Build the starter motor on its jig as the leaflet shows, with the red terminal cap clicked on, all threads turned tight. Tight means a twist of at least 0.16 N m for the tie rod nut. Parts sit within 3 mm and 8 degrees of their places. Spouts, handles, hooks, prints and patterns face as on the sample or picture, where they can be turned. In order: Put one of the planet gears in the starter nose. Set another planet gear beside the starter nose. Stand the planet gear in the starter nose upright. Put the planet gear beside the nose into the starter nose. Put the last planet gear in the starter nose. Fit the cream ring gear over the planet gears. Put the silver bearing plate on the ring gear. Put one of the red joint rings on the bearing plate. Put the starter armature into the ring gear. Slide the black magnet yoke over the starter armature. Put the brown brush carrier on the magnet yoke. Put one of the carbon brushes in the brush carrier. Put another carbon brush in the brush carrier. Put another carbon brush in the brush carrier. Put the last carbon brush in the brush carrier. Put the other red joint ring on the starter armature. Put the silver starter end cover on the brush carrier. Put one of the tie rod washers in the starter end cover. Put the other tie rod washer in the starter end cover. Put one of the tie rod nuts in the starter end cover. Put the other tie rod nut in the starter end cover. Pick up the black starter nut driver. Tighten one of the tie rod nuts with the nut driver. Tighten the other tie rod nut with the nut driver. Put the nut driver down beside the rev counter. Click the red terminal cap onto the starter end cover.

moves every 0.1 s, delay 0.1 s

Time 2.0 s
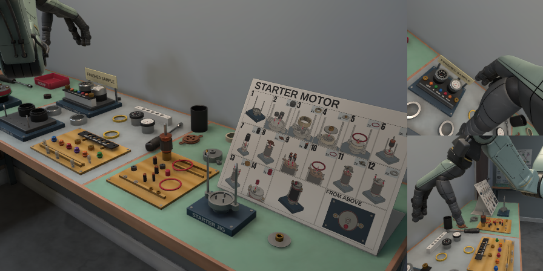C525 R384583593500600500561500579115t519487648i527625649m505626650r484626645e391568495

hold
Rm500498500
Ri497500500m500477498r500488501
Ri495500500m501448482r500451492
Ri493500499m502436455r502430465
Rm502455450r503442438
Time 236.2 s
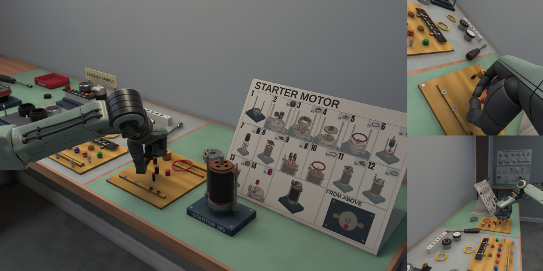C525 R463633482501600508524492597000t522544628i525568630m508553576r487550568e378600440

R523460486498507506500
R527462483498509507500
R529465481497510507500
R531468479497510508500
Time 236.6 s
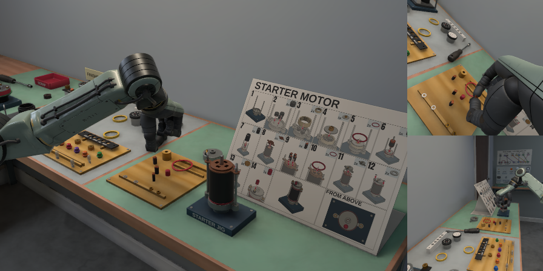C525 R472618476493600506534497594000t522544628i525568630m508554575r487551567e389596439

R533470477498511509500
R535473475498512509500
R536478474498512509500
R538484472498513510500
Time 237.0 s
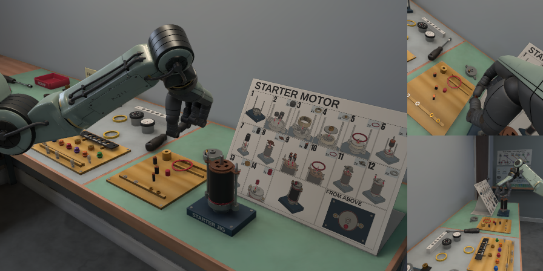C525 R487606465480598505550506586000t522544628i525568630m508554575r487551567e407586436

R539490470499514510500
R537497470499514509500
R534503471499513508500
R530511475500511507500
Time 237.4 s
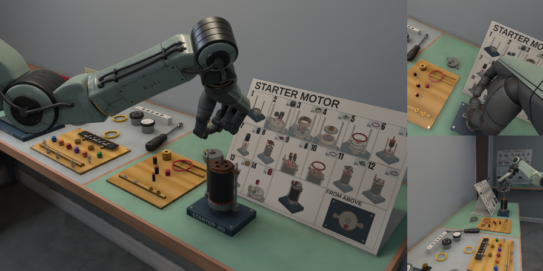C525 R502602453466594509565516575000t522544628i525568630m508554575r487551567e423572431

R526519478500510506500
R518523485500508503500
R508521493500504500500
R502515499
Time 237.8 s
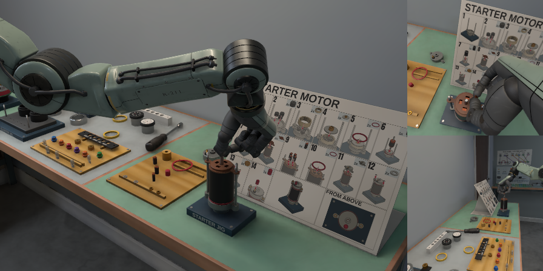C525 R512610445459590515572522566000t522544628i525568630m508554575r487551567e431561425

R500507501
hold
hold
hold
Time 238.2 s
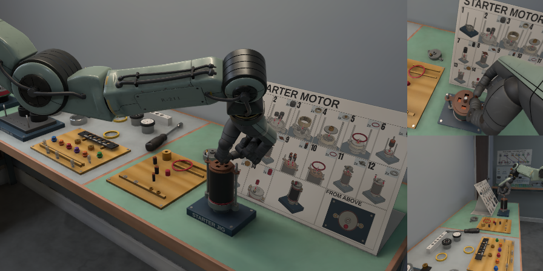C525 R512612445460591515573521565000t522544628i525568630m508554575r487551567e431561425

R499502500
R499504500
R500504500
R500503499
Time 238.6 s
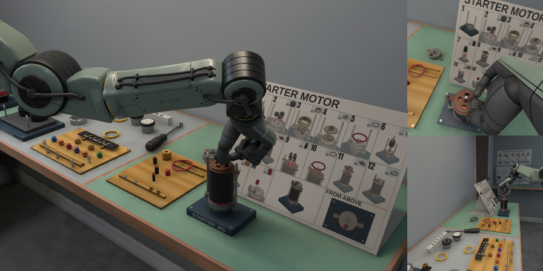C525 R512614445460591514573521565000t522544628i525568630m508554575r487551567e431562425

R501501499499500500500
hold
R500499501496498495500
R499499502491496490500
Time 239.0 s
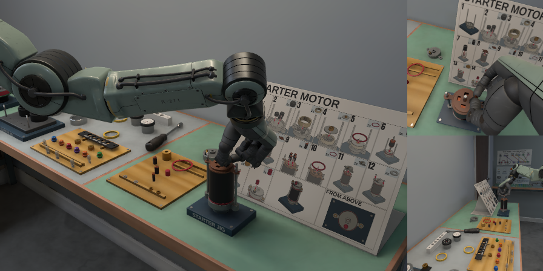C525 R512614444461591513573522565000t522544628i525568630m508554575r487551567e431562425

R497499503489495487500
R497498503489495487500
R497499503489495487500
R497500502489496487500
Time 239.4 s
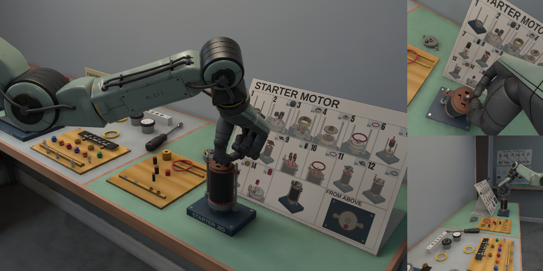C525 R512614445482598493572518568000t522544628i525568630m508554575r487551567e421574431

R498501502493497492500
R500500502498498497500
R500500500504500496500
R499501498509500492500
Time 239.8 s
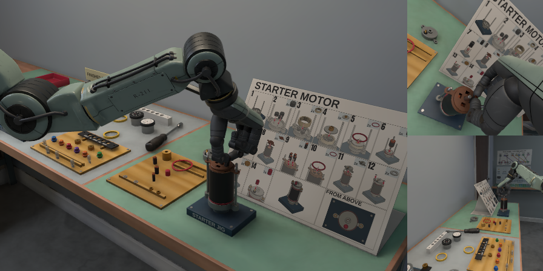C525 R512614445492599489571513569000t522544628i525568630m508554575r487551567e416578433

R497501497513500489500
R497501497514500489500
R498502498509500493500
hold
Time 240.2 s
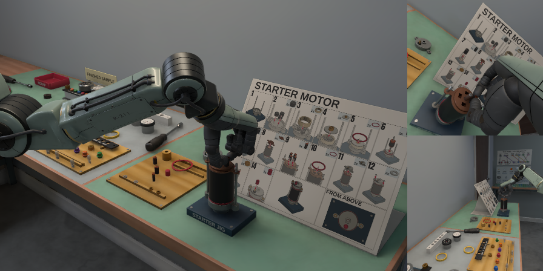C525 R512614445507600506572491569000t522544628i525568630m508554575r487551567e408585429

R500502500
hold
hold
hold
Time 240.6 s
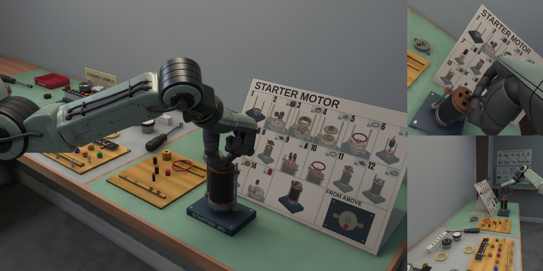C525 R512614445507600506572491569000t522544628i525568630m508554575r487551567e408585429

R500504501
R500506501
hold
hold
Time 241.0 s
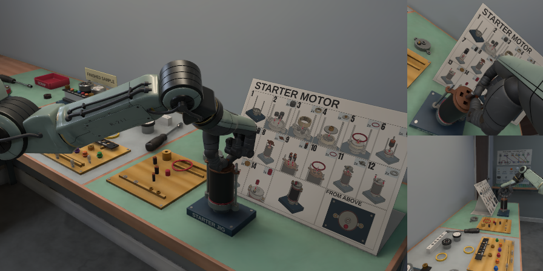C525 R512616445507600506572491569000t522544628i525568630m508554575r487551567e408585429

hold
Rt501504499i501496498
Rt501500500i500499500
Rt500499500i500501500
hold
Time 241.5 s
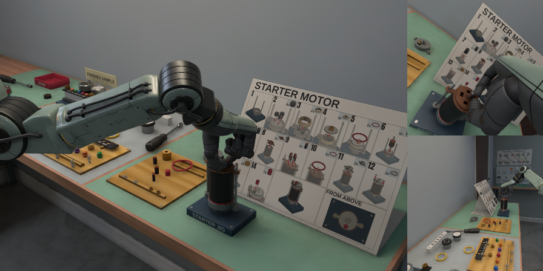C525 R512616445507600506572491569000t523543628i525568630m508554575r487551567e408585429

R500501500t500499500i500501500
Rt500499500i500501500
Rt500498500i500501500
R500500500i500501500
Rt500499500
Ri500501500m500499506r500498505
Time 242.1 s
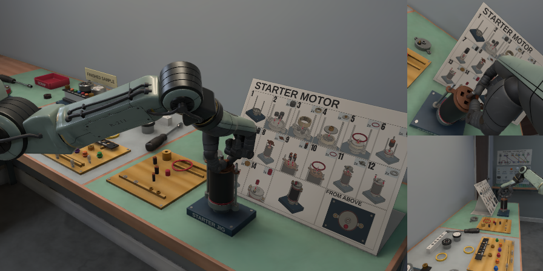C525 R512616445507600506572491569002t522541628i524570630m508554575r487551567e408585429

Rm500498509r500498506
R500496500t500500501i500501500m500499510r500499506
R500490500m500500507r500499507
R502487502m500500505r500499506
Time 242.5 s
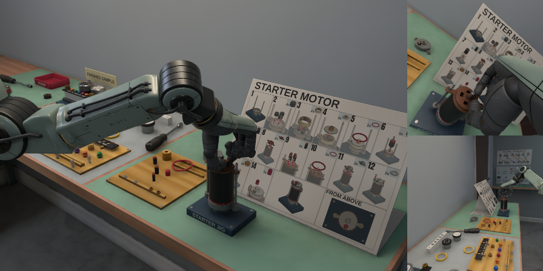C525 R512615445507600506572491569002t522541628i524571630m508552585r487549574e408585429

R506489506r500499505
R508495508
R506502505
R502508502
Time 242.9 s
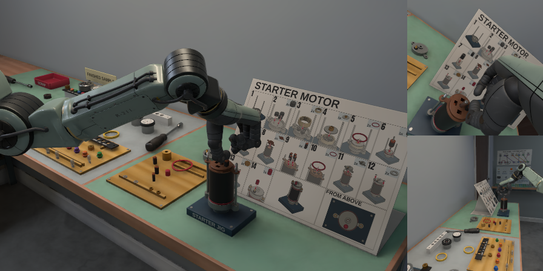C525 R514612447507600506572491569002t522541629i524572630m508552589r487548580e411583429

R500509500m500500501
R500508500
hold
hold
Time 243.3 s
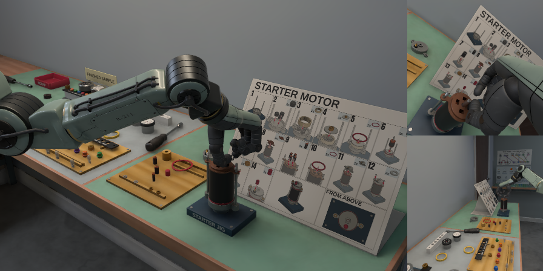C525 R514614448507600506572491569001t522542628i524572630m508552590r487548580e410583430

R500495500t500499501
R499488501
R495481507501501500500
R489480514501502499500
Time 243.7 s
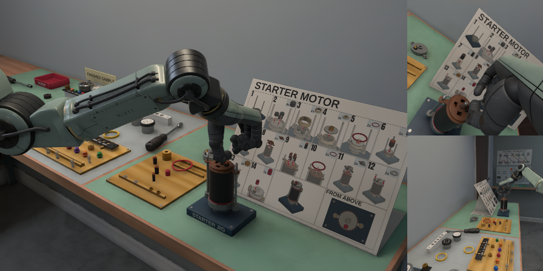C525 R514609449507600507572491569002t522541629i524572630m508552590r487548580e411583430

R480490525501503499500
R474501535501505498500
R471508539502506498500
R470510539502505498500
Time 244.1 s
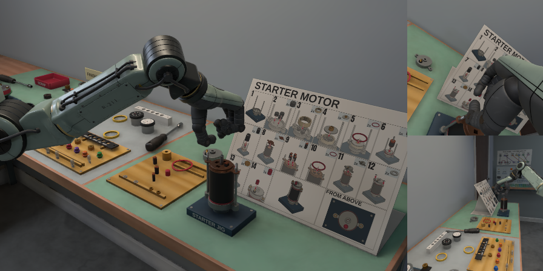C525 R503608463510599508576487563002t522541629i524572630m508552590r487548580e399591437

R470512537502505498500
R471514536502505498500
R471516535502505498500
R470518535502505498500
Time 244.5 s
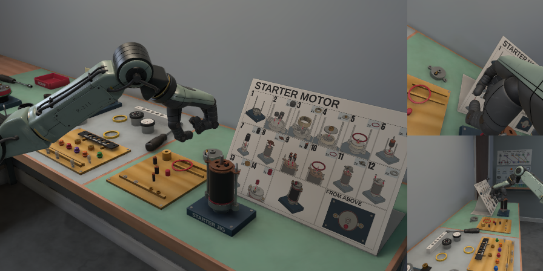C525 R490614479514599509581483557002t522541629i524572630m508552590r487548580e383598442

R470520534502505498500
R470521533501504498500
R471523532501504498500
R472524531502505498500
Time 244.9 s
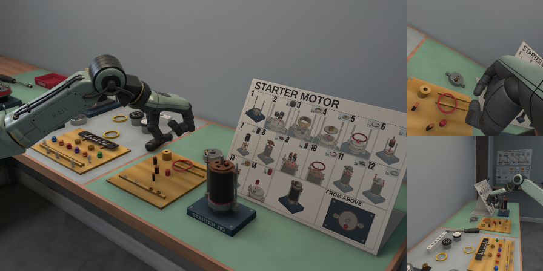C525 R477623493518598510584480550002t522541629i524572630m508552590r487548580e367603444

R473524529502505498500
R475522526501504498500
R481517519501502499500
R488512512501501499500
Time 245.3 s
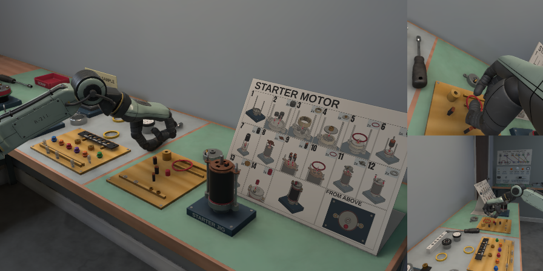C525 R468632504521597510586477545002t522541629i524572630m508552590r487548580e358604443

R495506506501501500500
R498502502
hold
hold
R500508500500499500500t500498500i499502500
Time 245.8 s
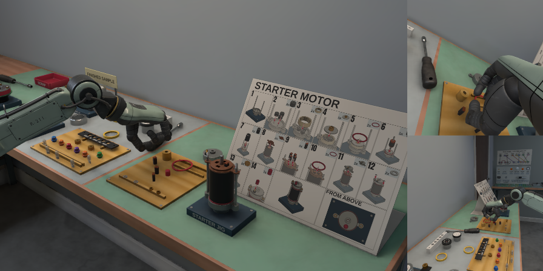C525 R465634506521597511587476544002t522541629i524572630m508552590r487548580e356604442

R500516500500498500500
R500521499
R501520499
R500517500
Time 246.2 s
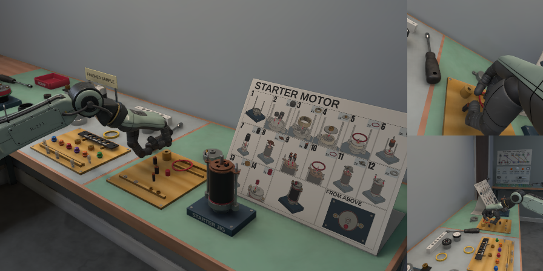C525 R465640506521597511586476545005t522539629i524573630m508552590r487548580e355604441

R500512500
R500506500
hold
hold
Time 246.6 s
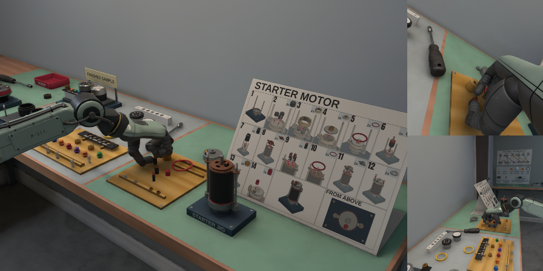C525 R466645506521597511586476545005t522539629i524573630m508552590r487548580e354604441

R500501500
Rt500503500i500499501
Rt500506500i500496501
Ri500495500
Rt500504500i501495500
Rt500498499i500499499
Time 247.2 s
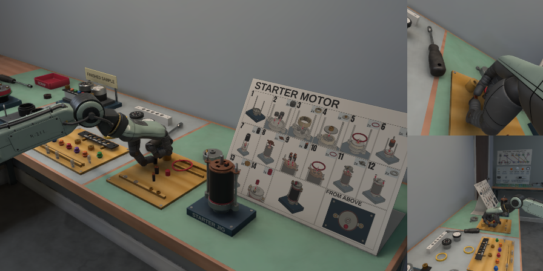C525 R466645506521597511586476545000t522544629i524571631m508552590r487548580e354604441

Rt501501498i501496498m500500499r500500499
Rt501505496i501494496m500500496r500500497
Rt501508496i501492496r500500496
Ri501493497m500500496r500500496
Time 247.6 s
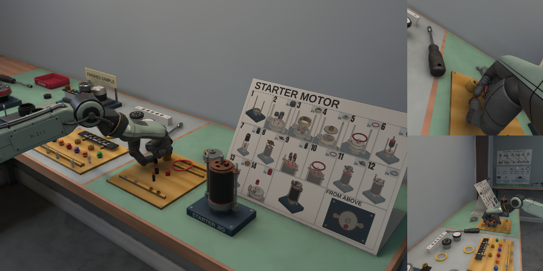C525 R466645506521597511586476545000t522544628i524569630m508552588r487548578e354604441

Rt501507497m500500496r500500496
Rm500500496r500500497
Rt501508497m500500496r500500497
Ri501493497m500500496r500501497
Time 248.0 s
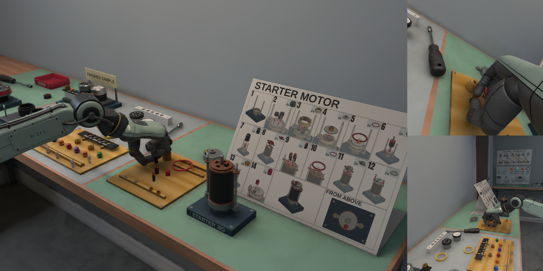C525 R466645506521597511586476545000t522545628i525568630m508552582r487548573e354604441

R500500500
R500494500m500500496r500501497
R500487500
R500484500t501506497i501494498m500501498r500501498
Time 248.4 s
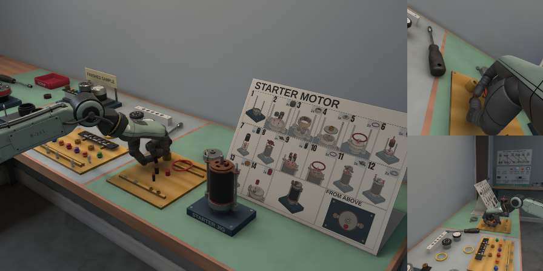C525 R465644506521597511586476545000t522545628i525568630m508552578r487549570e354604441

R500485500t501504498i501497499m500502499r500502499
R500491500t500503499
hold
hold
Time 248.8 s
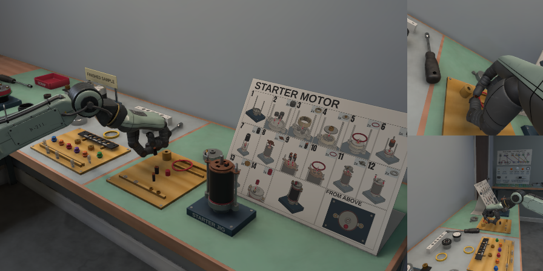C525 R465638506521597511586476545000t522545628i525568631m508554576r487551568e355604441

Ri500497499
hold
R501495500
R501487499500499500500
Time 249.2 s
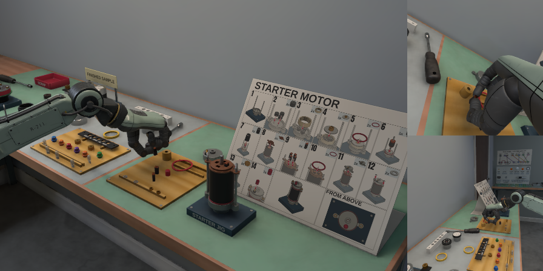C525 R465638506521597511586476545000t522544628i525569631m508554576r487551568e355604441

R506478493498498500500
R515470483495498501500
R522468475492497502500t501504498m500499501
R526470470490496502500
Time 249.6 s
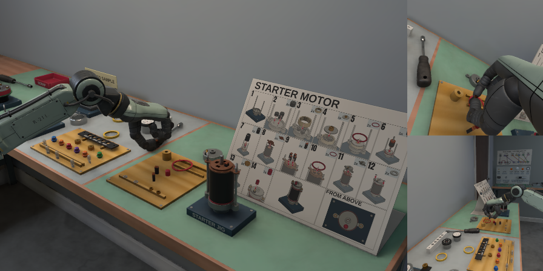C525 R470628501520598507585479549000t522544628i525569631m508554576r487551568e362604444

R527473467490495501500i501496498
R527475466490495501500t502505497i501495497m500501499
R528476465489495501500t502506497i501494497
R528478464488494501500t501507497i501493497
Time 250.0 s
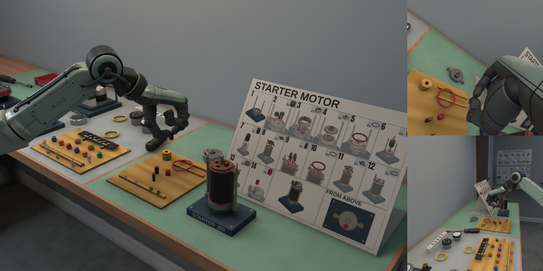C525 R480617488519598495582487556000t522545628i525568630m508554577r487551568e373601446

R528481463488494501500t501508496
R528484462488494500500
R528486461489493499500i501492496
R527488460489493499500
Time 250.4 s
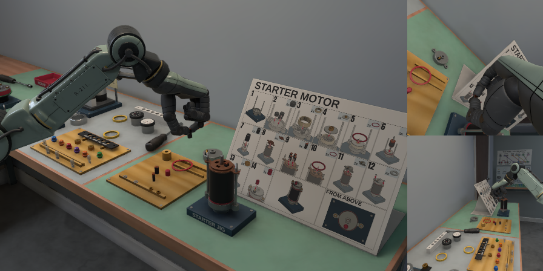C525 R493609471519596480576498565000t523545628i525568630m508554576r487551568e389596445

R525494461489493499500
R523504464489494499500
R517512474492496499500
R508516488496498499500
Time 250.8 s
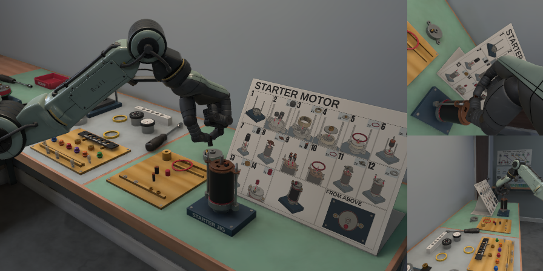C525 R505607451523591466568510573000t523545628i525568630m508554576r487551568e399591441

R502514497
Rt501507497i501494497r499500499
Rt501504498i501496498
Rt501504499i501497499
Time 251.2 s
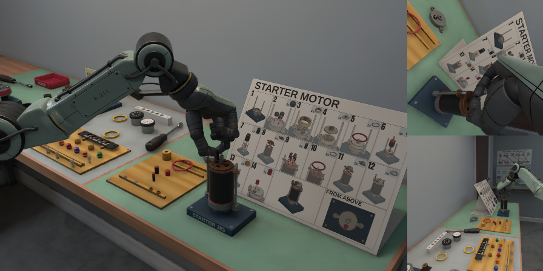C525 R506612449524590464567511573000t523545628i525568630m508554576r486551568e398592440

Rr500500501
R500502501m500499501
R500504501
R499504500
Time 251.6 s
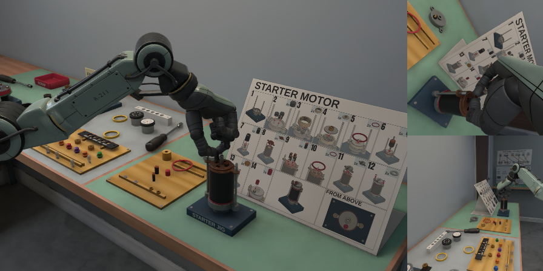C525 R507612450524590464567511573000t523544629i525568631m508554576r486551568e398592440

R499503500
hold
R499501501
R500501501502500503500
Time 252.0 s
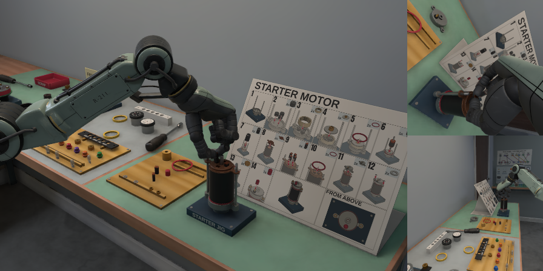C525 R506613450524590464567511573000t523544629i525568631m508553577r486551568e397592441

R502500500507502508500
R503499498510504511500
R503499497511505513500i500496498
R503500497512505514500
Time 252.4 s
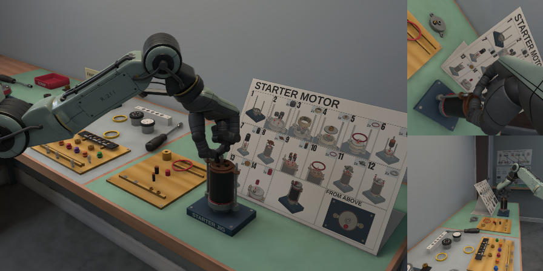C525 R506614450514595471568512572000t523544629i525568631m508553577r486551568e403589439

R503500497512505514500
R503500498509504511500
R502500500505502505500
R501501500504501499500
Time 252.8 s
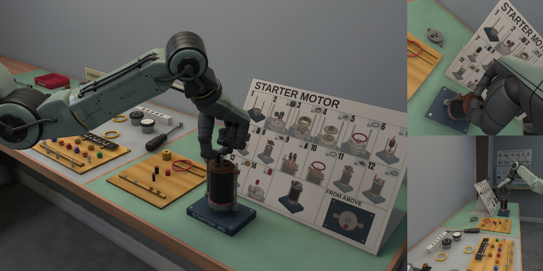C525 R507614450492599488571514569000t523544629i524568631m508553577r486551568e412582435

R499500499508500494500
R498500498511500490500
R498501497513500488500
R498502497511500490500t501505497
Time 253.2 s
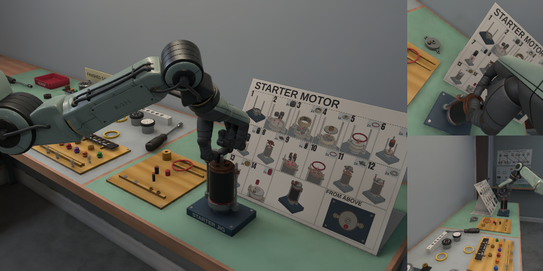C525 R507614450500600498572501570000t523544629i524568631m508553577r486551568e408585433

R499503498506500495500t501506497i501495498m500501499
Ri501496498r500500499
Rt500504498
Rt501505498
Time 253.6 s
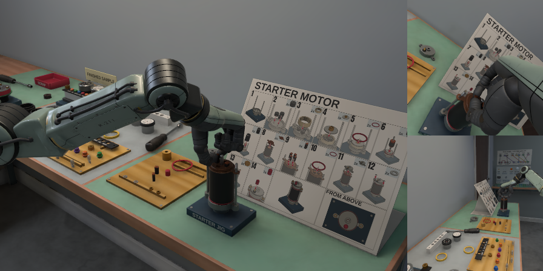C525 R507614449509599509571487569000t523544628i525568631m508554576r486551568e403589430

Rt501506497i501495497
Rt501507497i501494497
R501502500t501508496i501493497
R501504500t501507497i501494498
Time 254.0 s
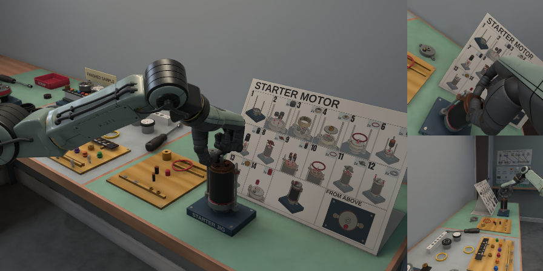C525 R507615449509599509571487569000t523544628i525568630m508554576r486551567e403589430

R501505500t501508496i501493497
Rt501509496
hold
hold
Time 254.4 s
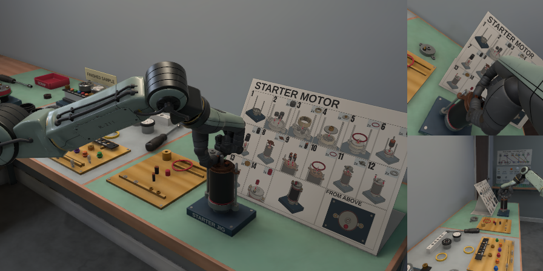C525 R507616449509599509571487569000t523544628i525568631m508554576r486551567e402589430

Rt501506498i501495498
Rt500501499i500499499
Rt500499500i500501500
hold
Rt500499500i500501500
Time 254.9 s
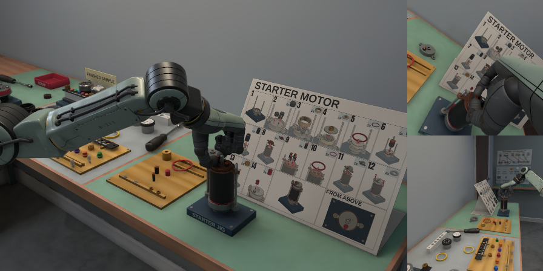C525 R507616449509599509571487569000t522543628i524569631m508554576r486551567e402589430

Rt500499500i500501500
Rt501498500i500502500
hold
Rt500499500
Rm500500501r500499501
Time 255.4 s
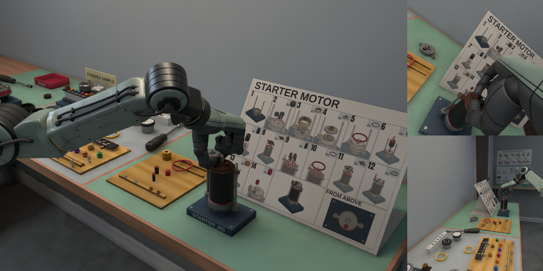C525 R507616449509599508571488569003t523541628i524571631m508554576r486551567e402589430

hold
Rr500500501
Rm500499505r500499505
R500498500m500498509r500499506
R500492500r500499506
R501487502i500501500m500499506r501499506
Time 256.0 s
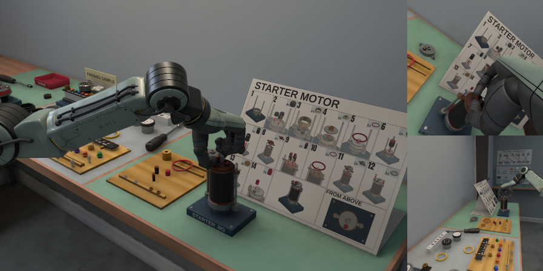C525 R507615449509599508571488569002t522541628i524571631m508552585r486549574e403589430

R504488506m500500504
R507493509r500499504
R506500507m500500502
R503506504
